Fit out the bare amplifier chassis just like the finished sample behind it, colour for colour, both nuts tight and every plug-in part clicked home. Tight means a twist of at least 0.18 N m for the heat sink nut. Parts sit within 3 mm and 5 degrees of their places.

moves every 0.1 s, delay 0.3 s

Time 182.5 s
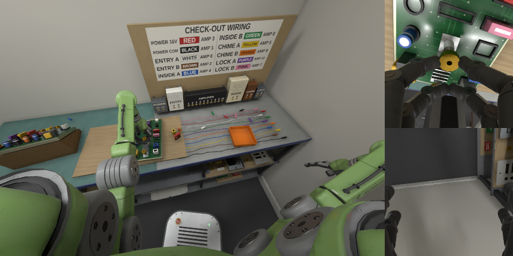C552 R636647290500600500489500599126t518426647i518574647m482574647r482426647e572608254 L428655348507598482592500539018t519517646i518483646m482494642r482506642e439601284

L499505498
L498504498500504500500
L498503499500510500500
L497501498500523500500
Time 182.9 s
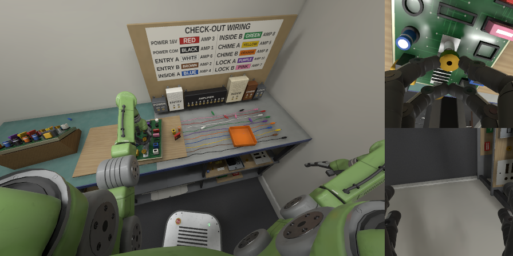C552 R636647290500600500489500599126t518426647i518574647m482574647r482426647e572608254 L427657348508598482592500539018t519517646i518483646m482494642r482506642e438602284

L495501498500536500500
L494501499500546500500
L493501500500552500500
L493501501500555500500
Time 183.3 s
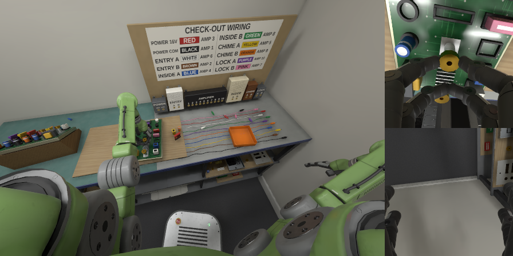C552 R636647290500600500489500599126t518426647i518574647m482574647r482426647e572609254 L426658348503598481599500515018t519517646i518483646m482494642r482506642e439604285

L494501503500556500500e505511493
L494501504500556500500e505507490
L496501505500556501500
L497501506500555501500
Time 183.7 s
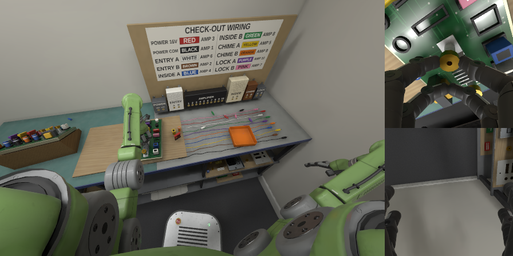C552 R636647290500600500489500599126t518426647i518574647m482574647r482426647e572608254 L423658349489598485580500440018t519517646i518483646m482494642r482506642e441610283

L498501506500556500500
L500501506500556500500
L502501506500556500500
L503501505500556500500
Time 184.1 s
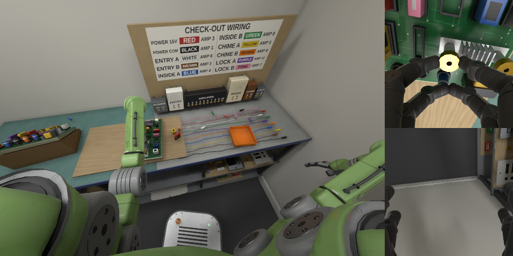C552 R636647290500600500489500599126t518426647i518574647m482574647r482426647e572608254 L421658352481598498508500400018t519517646i518483646m482494642r482506642e442618279

L504501505501556500500
L505501504500556500500
L506501502500555500500
L507501501500555500500
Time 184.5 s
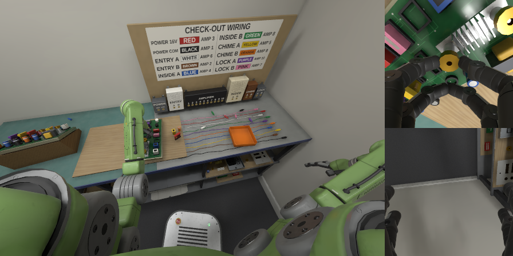C552 R636647290500600500489500599126t518426647i518574647m482574647r482426647e572608254 L423658355486598513431500428018t519517646i518483646m482494642r482506642e442625275

L507501499500555499500
L507501498500556499500
L506501496500556500500
L506501495500556500500e495494507
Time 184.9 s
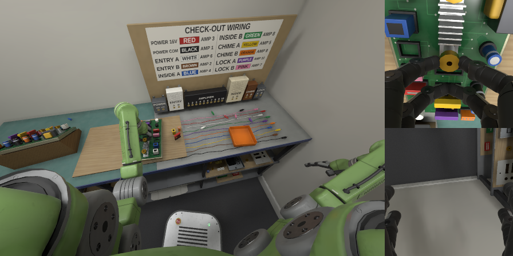C552 R636647290500600500489500599126t518426647i518574647m482574647r482426647e572608254 L426658356500598519400500504018t519517646i518483646m482494642r482506642e440627276

L504501494500555499500
L503501493500555499500
L502501492500556500500
L500501492500555500500
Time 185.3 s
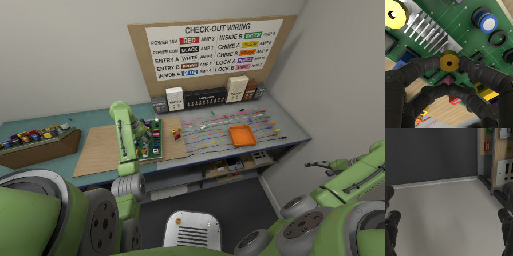C552 R636647290500600500489500599126t518426647i518574647m482574647r482426647e572609254 L429659355515598512437500578018t519517646i518483646m482494642r482506642e437626279

L499501492500555499500
L498501492500555500500
L497501493500552500500
L497501495500532500500
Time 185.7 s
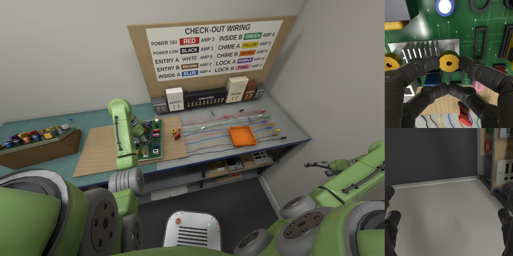C552 R636648290500600500489500599126t518426647i518574647m482574647r482426647e572609254 L430659351519598497516500599018t519517646i518483646m482494642r482506642e437619283

L499501498500511500500
hold
hold
L499501499t500493498i500510497m500504499r500496499
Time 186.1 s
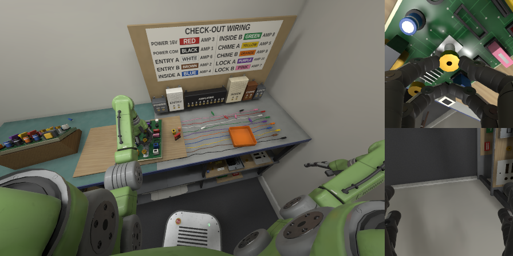C552 R636648290500600500489500599126t518426647i518574647m482574647r482426647e572609254 L429659349514598487569500572018t519517646i518483646m482494642r482506642e437614284

L499500500500497499500t500499500i500501500m500501500r500499500
L500500500500494499500t500501500i500499500m500499500r500501500
L500501500500489500500t500502500i500499500m500498500r500502500
L501501501500477501500t500502500i500499500m500498500
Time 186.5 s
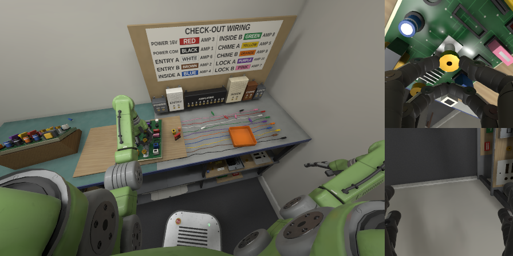C552 R636648290500600500489500599126t518426647i518574647m482574647r482426647e572609254 L429659349514598487569500573019t519518646i518482646m482493643r482506643e437614284

L502500503500464501500t500503500i500498500m500497500r500503500
L502499504501453501500t500504500i500496500m500497500r500503500
L501499505501446502500t500502500r500503500
L500499507500443502500i500499500m500493502r500507502
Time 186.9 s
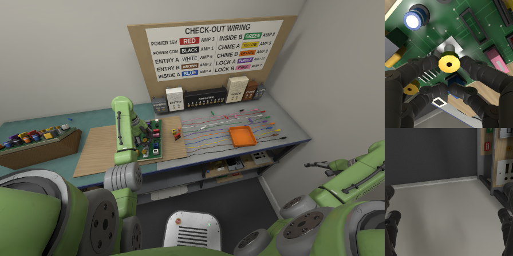C552 R636647290500600500489500599126t518426647i518574647m482574647r482426647e572609254 L430659350517598492540500591025t519520646i518480647m482491643r482508643e437614282

L498500507499443502500m500491503r500509503
L496500506499444502500m500491503r500509503
L495500505499444502500m500493502r500507502
L494500504499444501500e503500496
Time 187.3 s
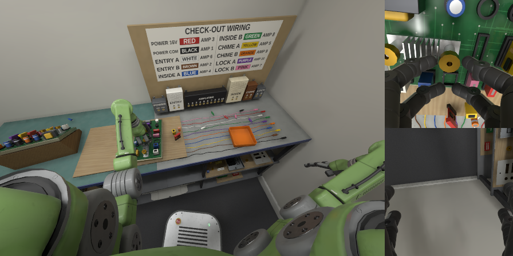C552 R636647290500600500489500599126t518426647i518574647m482574647r482426647e572609254 L429659354514599506458501591029t519523646i518477647m482485644r482515644e439615277

L493500502499443501500i500499500r500503500e503501499
L492499501498443500500m500498500r500502500e502500502
L492499500498443500500e501498504
L492500498498443500500e501499505
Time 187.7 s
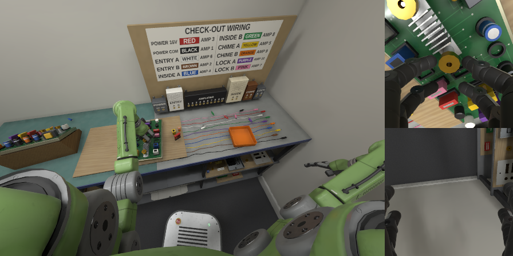C552 R636647290500600500489500599126t518426647i518574647m482574647r482426647e572609254 L427659356503599512404500526029t519523646i518478647m482478646r482522646e440614275

L492500496498443499500e500498505
L493500494499443499500e500498504
L494500493500443500500e500498502
L496500492500444500500e500498502
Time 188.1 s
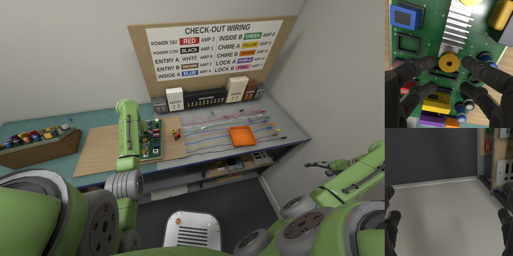C552 R636647290500600500489500599126t518426647i518574647m482574647r482426647e572609254 L423659356495600508417500444030t519523646i518477647m482477646r482523646e440614277

L497499491500443499500e500498502
Re500501500 L499500491500443499500e500496502
Re500502500 L501500491500443500500e500496502
L502499492500443500500
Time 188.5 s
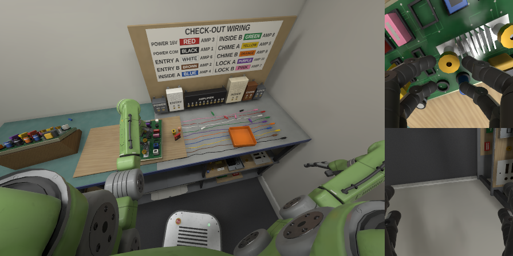C552 R636648290500600500489500599126t518426647i518574647m482574647r482426647e572609254 L421660352492600501490500401030t519523646i518477647m482477646r482523646e440613278

L504500493500443500500e499497503
L505500493500443500500e499501503
L506499495500443500500e499500502
L507499496500443499500e499499502
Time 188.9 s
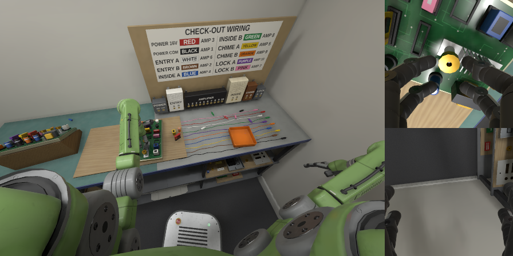C552 R636648290500600500489500599126t518426647i518574647m482574647r482426647e572610254 L423660349494600494569500428030t519523646i518477647m482477646r482523646e440611278

L508500498500443499500e499497501
L507500500500442500500
L507500501500446500500e500494500
L504500501500467500500e500499500
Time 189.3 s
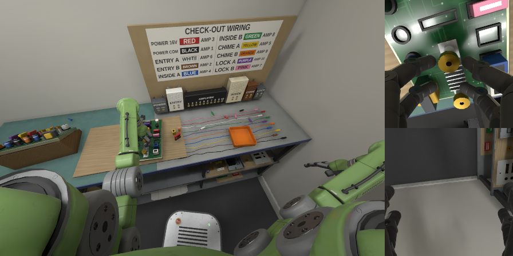C552 R636648290500600500489500599126t518426647i518574647m482574647r482426647e572610254 L426660348501600492600500506030t519523646i518477647m482477646r482523646e440611278

hold
hold
hold
L499499499500501499500t500496500i500505500m500504500r500496500
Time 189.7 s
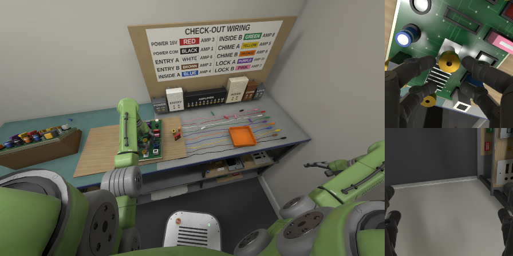C552 R636648290500600500489500599126t518426647i518574647m482574647r482426647e572610254 L428660348505600493584500555030t519523646i518477647m482477646r482523646e440609278

L499498498500502499500
L499498498500502500500t500496500i500505500m500504500r500496500
L499499499500503500500t500496500i500505500m500504500r500496500
L499500499500506500500t499500500i500502500m500504500r500496500
L498500498500511500500i500501500m500504501r500496501
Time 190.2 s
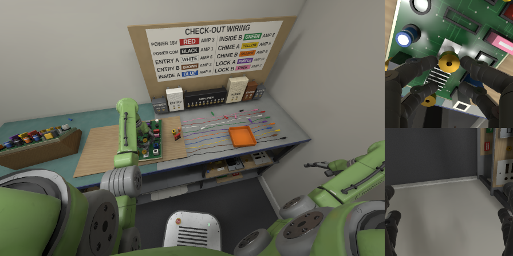C552 R636648290500600500489500599126t518426647i518574647m482574647r482426647e572610254 L428660348505600493585500553023t519520646i518480647m482480646r482520646e440609278

L496500498500522500500t500496499i500506498m500503499r500497499
L495500498500534500500t500489497i500514495m500510496r500491496
L493500498500545500500t500484494i500521491m500516492r500484492
L492499499501552500500i500521491m500515493r500485493
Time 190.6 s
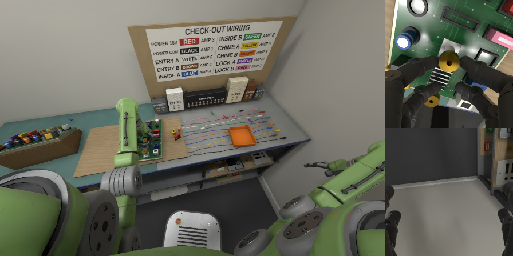C552 R636648290500600500489500599126t518426647i518574647m482574647r482426647e572610254 L427660348504600492591500541023t518520647i518481647m482484647r482516647e440609278

L492499501501556500500t500485494i500522491
L492499502500557500500m500508497r500492497e500509502
L493499504500557500500e500505501
L494499505500557500500e500503500
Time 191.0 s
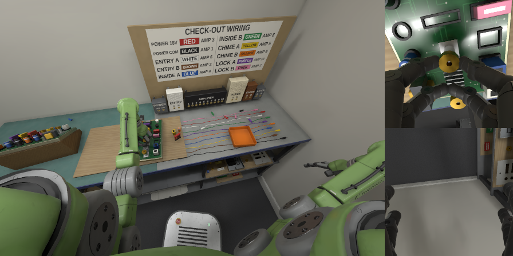C552 R636648290500600500489500599126t518426647i518574647m482574647r482426647e572610254 L424660348498600492596500472018t518517646i518482646m482494642r482506642e440614279

Re499496500 L496499506500557500500e500502500
L497499507501557500500
L499499507501557500500
L501499507500557500500
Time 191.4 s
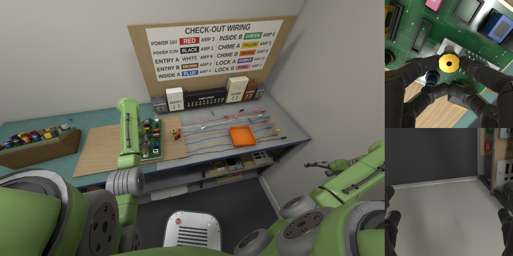C552 R636647290500600500489500599126t518426647i518574647m482574647r482426647e572609254 L422659350492600496540499408018t519517646i518483646m482494642r482506642e440615279

L503499507500557500500
L504499506501558500500
L505499504501557500500
L507499503500557500500
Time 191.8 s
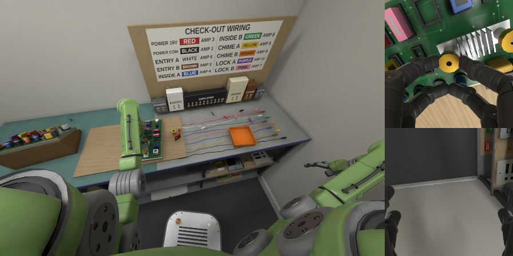C552 R636648290500600500489500599126t518426647i518574647m482574647r482426647e572609254 L422660354492600503456500410018t519517646i518483647m482494642r482506642e440621279

L507500502500557500500
L507500500500557500500
L508499498500557500500
L507499496500557500500
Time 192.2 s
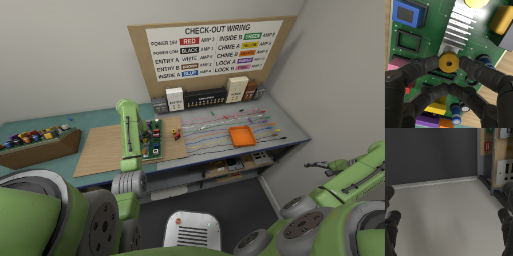C552 R636648290500600500489500599126t518426647i518574647m482574647r482426647e572609254 L425660356498600509403500476018t519517646i518483647m482494642r482506642e440625280

L506500495500557500500
L505500493500557500500
L504499492500557500500
L502499491500557500500
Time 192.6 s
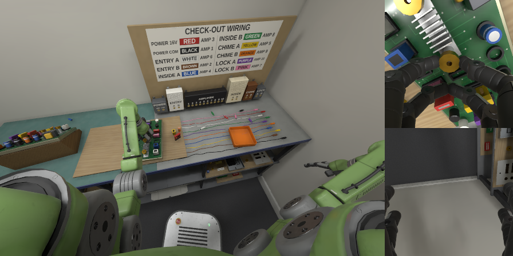C552 R636648290500600500489500599126t518426647i518574647m482574647r482426647e572609254 L428660355505600507419500559018t519517646i518483647m482494642r482506642e439626281

L500499491500556500500
L499500491500556500500
L497500491500557500500
L496499492500553500500
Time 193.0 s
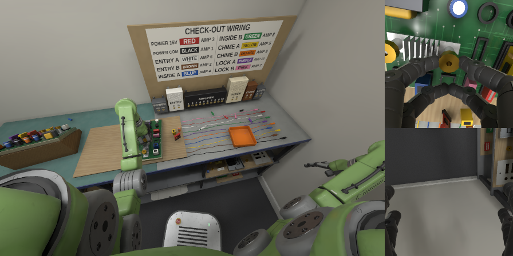C552 R636648290500600500489500599126t518426647i518574647m482574647r482426647e572609254 L430660352509600501493500600018t519517646i518483647m482494642r482506642e439624281

L497499495500533500500
L498500498500512500500
hold
hold
